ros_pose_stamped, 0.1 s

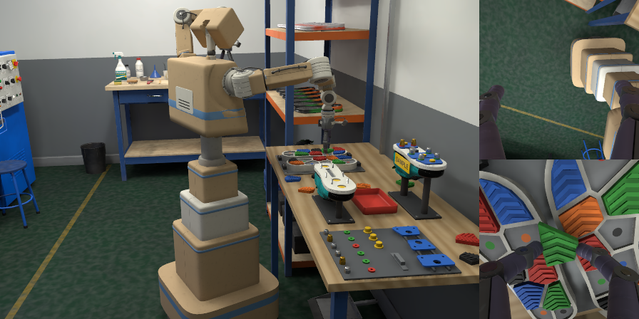R 437 -296 72, 0 0 -100, -75 -66 0, 37, tips 0 -27 146, 0 27 146. L 286 372 385, 0 0 -100, 0 -100 0, 126, tips 0 75 146, 0 -74 147. Base. Camera -857 -1842 649, 46 84 -30, 87 -49 -2
right_pose: {position: {x: 0.4367, y: -0.2961, z: 0.0720}, orientation: {x: 0.911, y: -0.412, z: 0.000, w: 0.003}}
right_gripper: {position: 0.0368}
right_thumb: {thumb_x: 0.0000, thumb_y: -0.0266, thumb_z: 0.1459}
right_index: {index_x: 0.0000, index_y: 0.0268, index_z: 0.1463}
left_pose: {position: {x: 0.2863, y: 0.3722, z: 0.3847}, orientation: {x: 1.000, y: 0.000, z: -0.001, w: 0.000}}
left_gripper: {position: 0.1261}
left_thumb: {thumb_x: 0.0000, thumb_y: 0.0745, thumb_z: 0.1460}
left_index: {index_x: 0.0000, index_y: -0.0740, index_z: 0.1465}
base: {forward: 0.0000, left: 0.0000, turn_left: 0.000}

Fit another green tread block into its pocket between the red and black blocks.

right_pose: {position: {x: 0.4711, y: -0.2528, z: 0.0711}, orientation: {x: 0.957, y: -0.290, z: 0.001, w: 0.001}}
right_gripper: {position: 0.0219}
right_thumb: {thumb_x: 0.0000, thumb_y: -0.0181, thumb_z: 0.1430}
right_index: {index_x: 0.0000, index_y: 0.0130, index_z: 0.1424}
left_pose: {position: {x: 0.2864, y: 0.3728, z: 0.3842}, orientation: {x: 1.000, y: 0.000, z: -0.001, w: 0.000}}
